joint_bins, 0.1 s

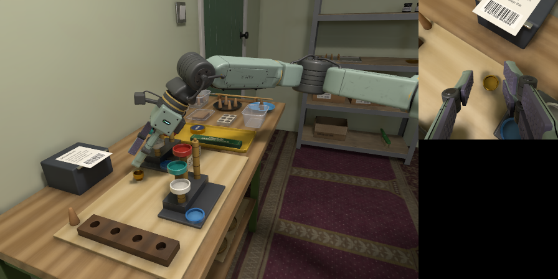R joints 13 91 -81 84 -104 63 23, 828 395 81, 39 48 -79, 77 -63 0, 39. Torso joints 591. Camera 325 726 395, 58 -69 -43, -77 -63 -3

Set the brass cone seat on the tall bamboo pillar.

128 126 127 127 127 127 129 83 128
